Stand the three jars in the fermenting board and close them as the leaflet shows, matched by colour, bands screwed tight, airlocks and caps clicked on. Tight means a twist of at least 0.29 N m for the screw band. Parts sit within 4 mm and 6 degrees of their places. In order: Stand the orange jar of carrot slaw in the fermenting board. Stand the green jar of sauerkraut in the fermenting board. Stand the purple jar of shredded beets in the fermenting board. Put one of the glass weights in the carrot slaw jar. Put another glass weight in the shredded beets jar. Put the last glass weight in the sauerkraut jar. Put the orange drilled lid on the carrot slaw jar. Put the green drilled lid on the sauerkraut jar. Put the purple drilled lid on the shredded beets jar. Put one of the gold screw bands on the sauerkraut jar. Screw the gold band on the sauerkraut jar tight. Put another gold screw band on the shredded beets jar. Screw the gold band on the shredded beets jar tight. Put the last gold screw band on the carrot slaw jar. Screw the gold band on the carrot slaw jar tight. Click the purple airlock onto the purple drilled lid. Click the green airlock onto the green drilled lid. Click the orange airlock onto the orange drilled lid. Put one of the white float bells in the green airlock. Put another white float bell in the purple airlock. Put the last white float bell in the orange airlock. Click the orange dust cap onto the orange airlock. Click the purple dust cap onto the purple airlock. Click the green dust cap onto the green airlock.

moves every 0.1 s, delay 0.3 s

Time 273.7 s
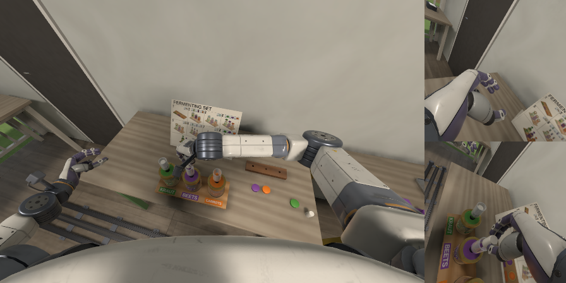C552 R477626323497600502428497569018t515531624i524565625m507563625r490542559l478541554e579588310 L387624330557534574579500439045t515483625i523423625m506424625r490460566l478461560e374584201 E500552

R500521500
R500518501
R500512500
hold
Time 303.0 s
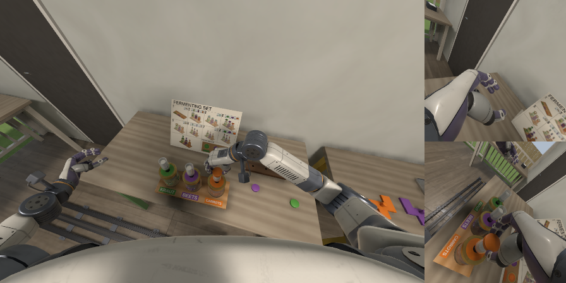C552 R507635317497600501403497523036t514518624i524569625m506569625r490543556l478541551e601612277 L387624330557534575579500439045t515483625i523423625m506424625r490460566l478461560e374584201 E500552

R500506500t504533490i497484495m500484494
R500508500t504535489i497483494
R500507500t504536489i498482495m499483494r500500499
R500509500t504535489l501500499
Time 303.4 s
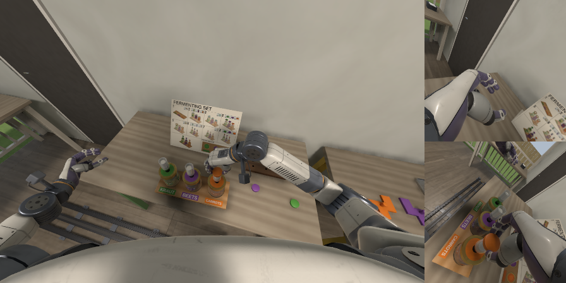C552 R507636316497600501403497523034t514519624i524568625m506569625r490543556l478541551e601613277 L387624330557534574579500439045t515483625i523423625m506424625r490460566l478461560e375584201 E500552

R500511500t504534490i498483495
Rt504531491i497485496m500486495
Rt504528493i497487497m501488496r500501500
R501505500t504526494i498488497m501489497
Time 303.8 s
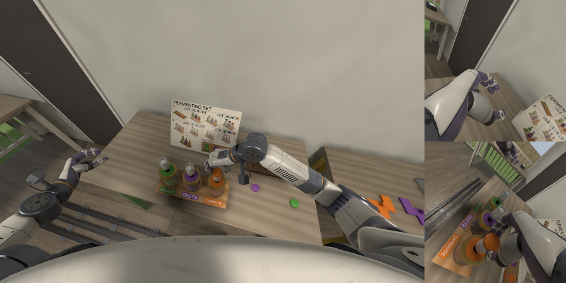C552 R506637317497600502403496523034t514519624i525567625m505568625r490543556l478541551e601613277 L387624330557534575579500439045t515483625i523423625m506424625r490460566l478461560e374584202 E500552

R501501500t503524495i499489497m500490497
R501498500t503523495m500490497
R500496500t503521496i498490498m500491497
R500496500t502520496i498491497
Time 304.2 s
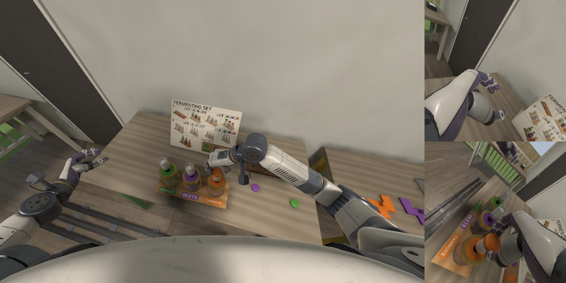C552 R507637317497600502403497523034t515519624i525568625m506568625r490543556l478541551e601613276 L387624330557534575579500439045t515483625i523423625m506424625r490460566l478461560e375584201 E500552

hold
Rt502519496i498491497m500492497
Rt502520496
Rt502522495i498490497m500491496
R500498500t501511498i499495499m500495498
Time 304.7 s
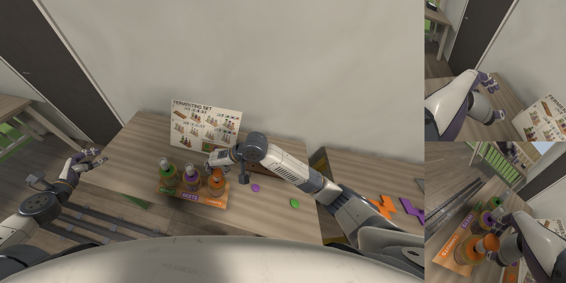C552 R507636316497600501403497523035t515518625i524568625m506568625r490543556l478541551e601613277 L387624329557534574579500439045t515483625i523423625m506424625r490460566l478461560e374584201 E500552

R500499500t500499500i501500500m500499500
R500500500t500498500i500502500m500502500
Rt500496500i500504500m500504500
Rt500491500i500512500m500512500r500499502l500499501
Ri500512500m500513500r500500504l500498505
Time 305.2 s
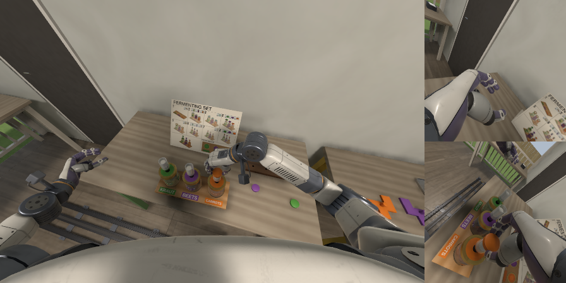C552 R507636317497600501403497523038t515516625i525570625m506570626r490543556l478541551e601613277 L387624330557534574579500439045t515483625i523423625m506424625r490460566l478461560e374584201 E500552

Rt500497500m500509500r500499504
Rr500497504
R500492499t500502500r500497504
R501479499r500499504l501500502
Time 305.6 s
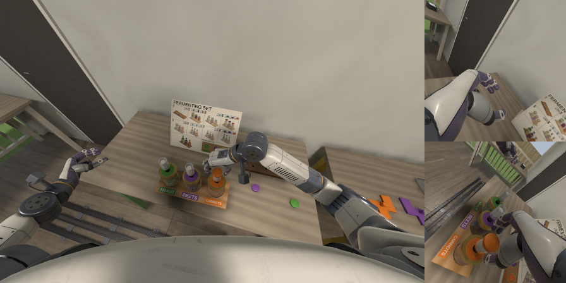C552 R507636317497600501403497523058t515509625i524582625m506582626r490543559l478539554e601613277 L387624330557534574579500439045t515483625i523423625m506424625r490460566l478461560e374584201 E500552

R508466501500502500500t500501500r500501503
R518461501500505499500r500500502
R532478502500509499500r500500502l500500502e522489491
R543505501499512500500
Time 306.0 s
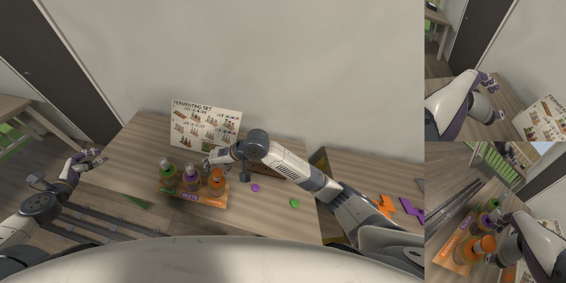C552 R509627317497600501403497525057t515511625i524582625m506583626r490541564l479539557e602611279 L387624330557534574579500439045t515483625i523423625m506424625r490460566l478461560e375584201 E500552

R548529501499513500500l500500502
R547539502499513500500
R544544502500512500500
R541547503500511499500
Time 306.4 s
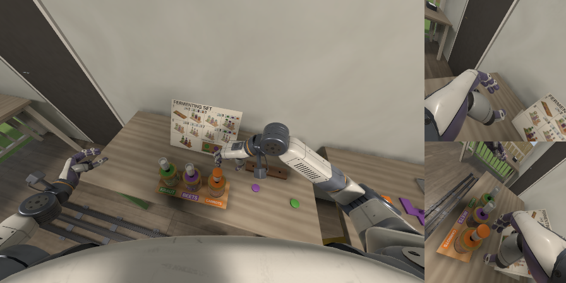C552 R525630317498600501408498540057t515511625i524582625m506583626r490540566l479539559e613607270 L387624330557534574579500439045t515483625i523423625m506424625r490460566l478461560e374584201 E500552

R540547503500511499500
R539547502500511500500
R539547501500511500500
R538548501500511500500
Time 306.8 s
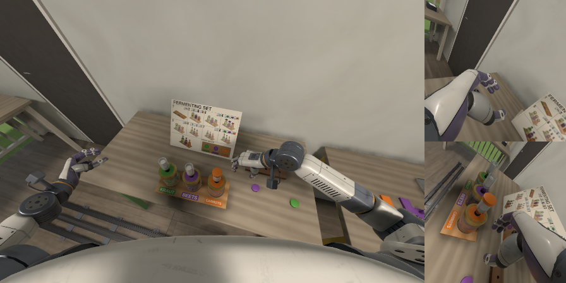C552 R541648318498600501416498554057t515511625i524582625m506583626r490540566l479539559e624603254 L387624329557534574579500439045t515483625i523423625m506424625r490460566l478461560e375584201 E500552

R535549502500510499500
R533550502500509499500
R524545501500506500500
R514538500500504500500
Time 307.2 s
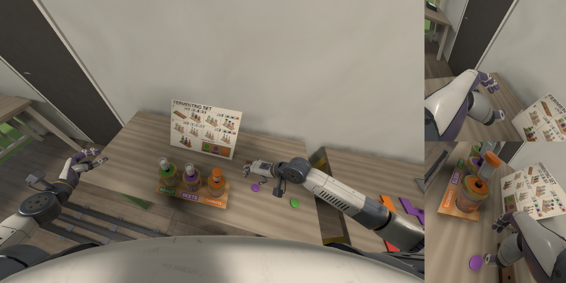C552 R554665319498600501423498564057t515511625i524582625m506583626r490540566l479539559e627600244 L387624330557534574579500439045t515483625i523423625m506424625r490460566l478461560e374584201 E500552

R505524500
hold
hold
hold
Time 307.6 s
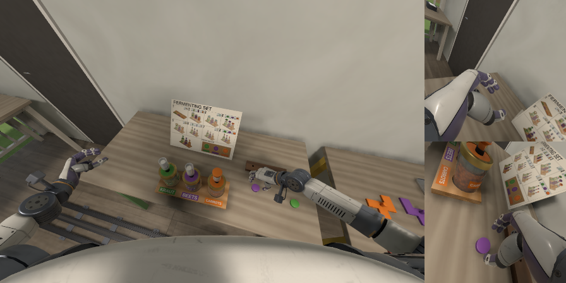C552 R561680319499600501427499569057t515511625i524582625m506583626r490540566l479539559e625603241 L387624330557534574579500439045t515483625i523423625m506424625r490460566l478461560e374584201 E500552

hold
R500511501501500500500
R500521501501501500500
R500525500
R500521500
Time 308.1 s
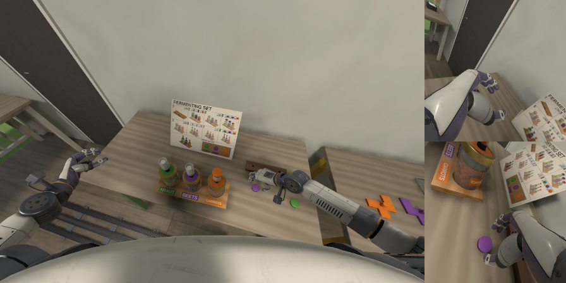C552 R561680319499600501427499569057t515511625i524582625m506583626r490540566l479539559e625604241 L387624330557534574579500439045t515483625i523423625m506424625r490460566l478461560e374584201 E500552

R500513500
hold
hold
hold
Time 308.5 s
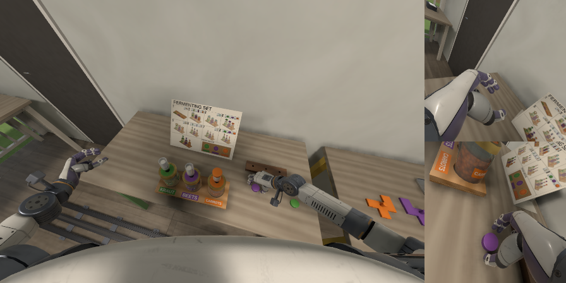C552 R561689319499600502428498569057t515510625i524582625m506583626r490540566l479539559e622607242 L387624330557534574579500439045t515483625i523423625m506424625r490460566l478461560e374584201 E500552

Rt500501500
Rt500512500i499488500m500488500
hold
Ri500488500m500487500
Rt500512500
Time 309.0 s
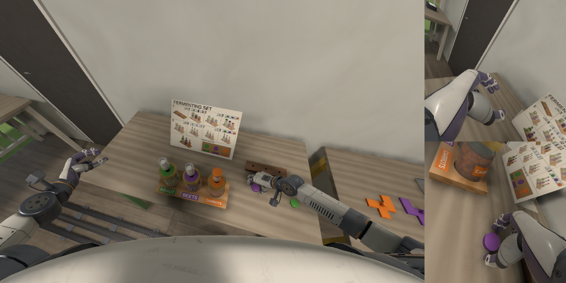C552 R561689319499600501428499569055t515511625i524580626m506581626r490540566l479539559e622607242 L387624330557534574579500439045t515483625i523423625m506424625r490460566l478461560e375584201 E500552

Rt501504499m500498499
Rt501508498i499497499m500497498r500500498l500500498
Rt501514497i499495498m500495497r500500497
Rm500496499l501500497
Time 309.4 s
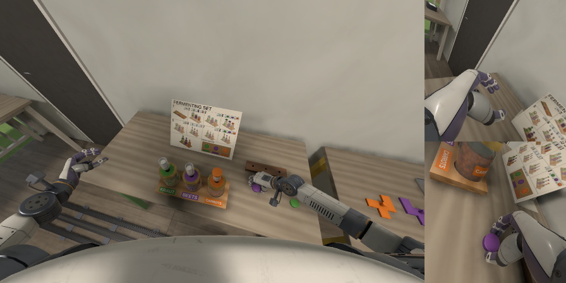C552 R561689319499600501428499569038t515516625i524569626m506569626r490540566l479539559e622607242 L387624330557534575579500439045t515483625i523423625m506424625r490460566l478461560e374584202 E500552

Rt501515498i499494499m500495499r500500497
R500502500r500500497l501501498
Rm500494499l500500498
Rr500500497l500500498
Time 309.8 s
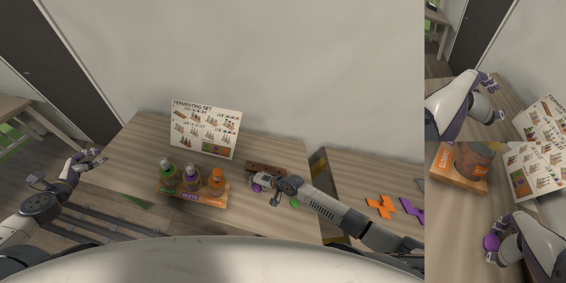C552 R561689319499600501428499569036t515518624i524569625m506569625r490540563l479539557e622607242 L387624330557534575579500439045t515483625i523423625m506424625r490460566l478461560e374584201 E500552

R500497500
R500488500r500501497l500501498
R500474501
R500459500
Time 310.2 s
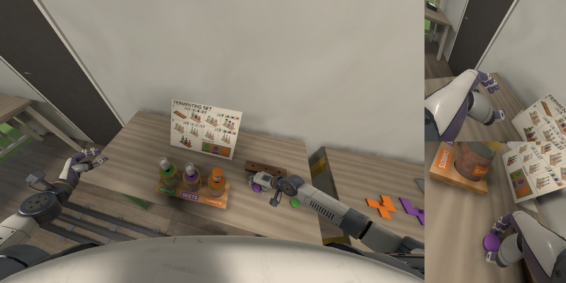C552 R561689319499600501428499569036t515518624i523569625m506568625r490540560l479540554e622607242 L387624330557534574579500439045t515483625i523423625m506424625r490460566l478461560e374584201 E500552

R499448500r499501498l500501498
R497443500500499500500
R491443500500497500500
R484444501500495500500
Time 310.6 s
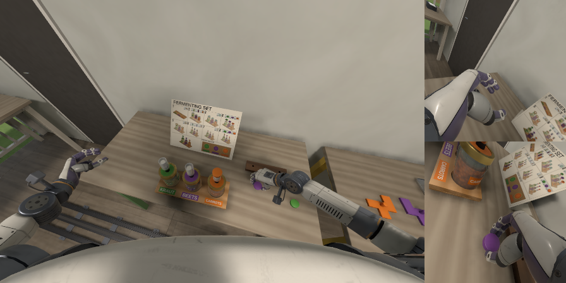C552 R561675319499600502428498569036t515518624i523569625m506569626r490541557l479541552e627601241 L387624330557534574579500439045t515483625i523423625m506424625r490460566l478461560e374584201 E500552

R474448501499493500500r500502499
R466452502499491500500
R459459502499489500500
R454464503500488501500
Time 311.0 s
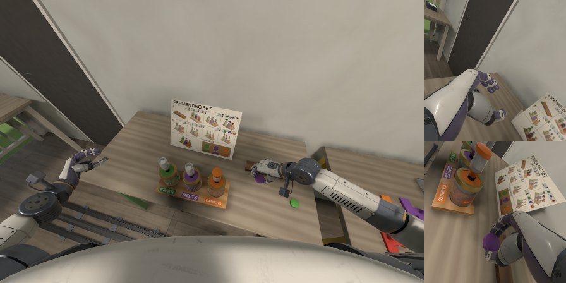C552 R555653319499600502424498565036t515518624i523569625m506569626r490542556l478541551e630595245 L387624330557534575579500439045t515483625i523423625m506424625r490460566l478461560e374584201 E500552

R450468503500486501500
R448472503500486500500
R446474503500485500500
R446475503499486500500
